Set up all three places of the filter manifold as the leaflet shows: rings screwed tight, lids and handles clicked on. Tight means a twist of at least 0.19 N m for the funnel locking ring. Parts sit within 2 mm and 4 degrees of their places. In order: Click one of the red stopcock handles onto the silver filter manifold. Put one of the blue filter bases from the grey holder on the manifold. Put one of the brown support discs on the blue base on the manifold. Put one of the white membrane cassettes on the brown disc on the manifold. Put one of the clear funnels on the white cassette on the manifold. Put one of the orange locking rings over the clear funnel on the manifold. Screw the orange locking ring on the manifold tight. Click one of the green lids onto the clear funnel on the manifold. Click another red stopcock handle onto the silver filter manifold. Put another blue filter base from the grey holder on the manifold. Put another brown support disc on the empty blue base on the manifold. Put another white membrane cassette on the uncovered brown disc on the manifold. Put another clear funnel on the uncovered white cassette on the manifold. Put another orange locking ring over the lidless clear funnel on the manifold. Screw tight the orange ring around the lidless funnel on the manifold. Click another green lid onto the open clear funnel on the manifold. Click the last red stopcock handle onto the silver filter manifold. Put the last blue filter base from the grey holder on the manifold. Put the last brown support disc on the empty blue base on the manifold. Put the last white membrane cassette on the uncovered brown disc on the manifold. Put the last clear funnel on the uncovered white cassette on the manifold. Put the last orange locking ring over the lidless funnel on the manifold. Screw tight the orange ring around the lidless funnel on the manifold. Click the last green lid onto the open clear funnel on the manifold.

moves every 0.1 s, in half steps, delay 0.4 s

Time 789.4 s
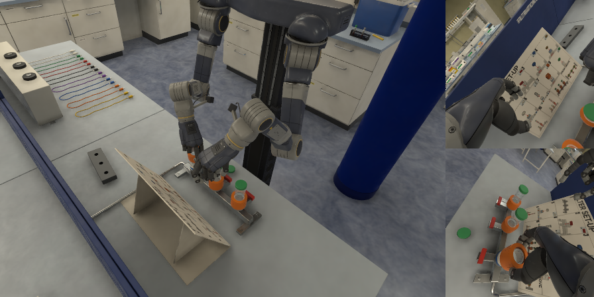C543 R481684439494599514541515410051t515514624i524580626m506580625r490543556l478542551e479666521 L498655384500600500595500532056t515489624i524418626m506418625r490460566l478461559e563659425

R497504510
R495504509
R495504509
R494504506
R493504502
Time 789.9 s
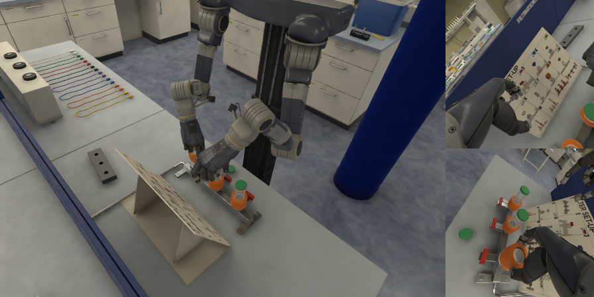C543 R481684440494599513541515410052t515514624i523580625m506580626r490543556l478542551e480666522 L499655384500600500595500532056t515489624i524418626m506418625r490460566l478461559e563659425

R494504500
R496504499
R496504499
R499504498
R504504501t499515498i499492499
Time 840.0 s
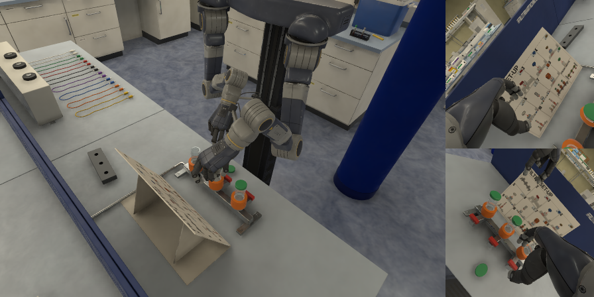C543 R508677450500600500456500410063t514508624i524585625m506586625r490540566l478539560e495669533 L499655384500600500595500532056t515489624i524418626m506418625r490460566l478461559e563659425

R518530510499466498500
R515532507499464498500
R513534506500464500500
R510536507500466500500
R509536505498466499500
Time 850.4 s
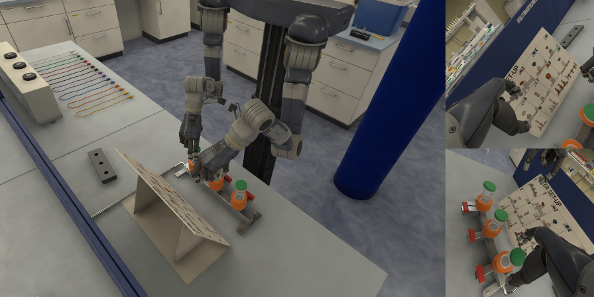C543 R481680440500600500490500400084t515497625i523596626m506596626r490540566l479540559e495669531 L499655384500600500595500532056t515489624i524418626m506418625r490460566l478461559e563659425

R431442535500528500500
R416462541502528501500
R409476545502526501500
R419488540500522500500
R441494530500518500500
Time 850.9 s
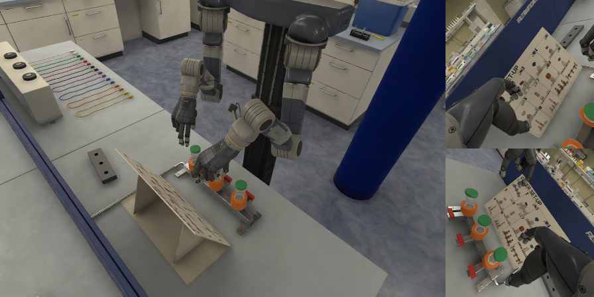C543 R474665444500600500475500403084t515497625i523596626m506596626r490540566l478539559e494668522 L499655384500600500595500532056t515489624i524418626m506418625r490460566l478461559e563659425

R465496519499512502500
R487498509
hold
hold
hold
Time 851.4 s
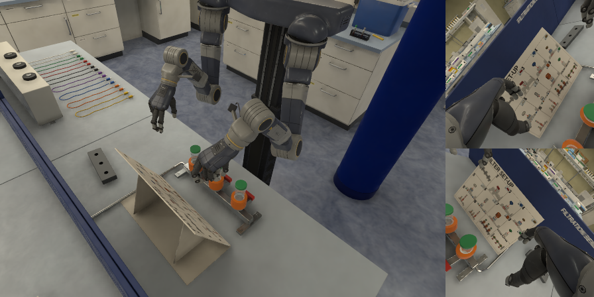C543 R453660453501600500455500411084t515497625i523596626m506596626r490540566l478539559e491667518 L498655384500600500595500532056t515489624i524418626m506418625r490460566l478461559e563659425

hold
hold
hold
hold
hold
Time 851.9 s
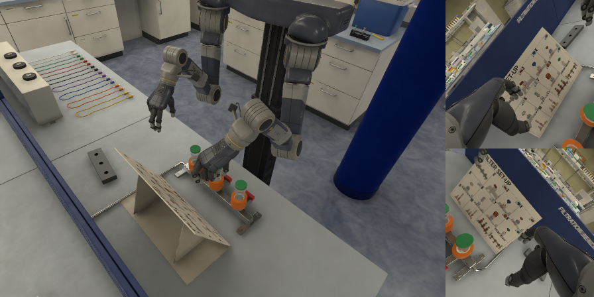C543 R452660454500600500455500411084t515497625i523596626m506596626r490540566l478539559e491667518 L499655384500600500595500532056t515489624i524418626m506418625r490460566l478461559e563659425

hold
hold
hold
hold
hold
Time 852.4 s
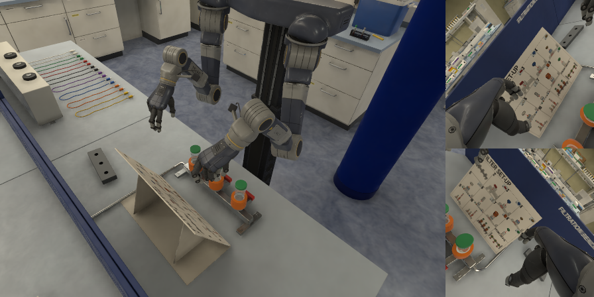C543 R452660454500600500455500411084t515497625i523596626m506596626r490540566l478539559e491667518 L499655384500600500595500532056t515489624i524418626m506418625r490460566l478461559e563659425

done
